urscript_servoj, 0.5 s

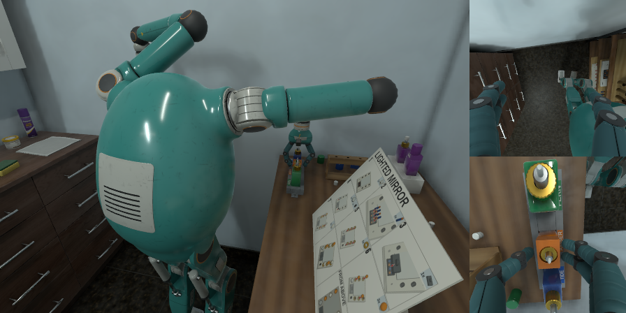R joints 73 88 -74 124 87 -72 -45, 364 -315 73, -2 1 -100, -15 99 1, 42, tips 0 -30 145, 12 29 146, -12 29 146. L joints 154 -9 115 132 -127 -82 7, 283 329 318, 0 0 -100, 0 -100 0, 126, tips 0 75 145, 12 -74 147, -12 -74 147. Torso joints 466. Base. Camera -564 -470 559, 81 38 -45, 42 -91 -3
servoj([1.2813, 1.5363, -1.2928, 2.1706, 1.5214, -1.2644, -0.7767]) # right
rq_move(169) # right
set_thumb([0.000, -0.030, 0.145]) # right
set_index([0.012, 0.029, 0.146]) # right
set_middle([-0.012, 0.029, 0.146]) # right
servoj([2.6877, -0.1646, 1.9990, 2.3017, -2.2090, -1.4299, 0.1224]) # left
rq_move(0) # left
set_thumb([0.000, 0.075, 0.145]) # left
set_index([0.012, -0.074, 0.147]) # left
set_middle([-0.012, -0.074, 0.147]) # left
set_torso([0.466])
set_base([0.000, 0.000, 0.0000])

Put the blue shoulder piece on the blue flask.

servoj([1.3057, 1.5402, -1.3128, 2.1705, 1.5336, -1.2639, -0.7802]) # right
servoj([2.6831, -0.1644, 2.0033, 2.3016, -2.2053, -1.4279, 0.1230]) # left
set_torso([0.468])
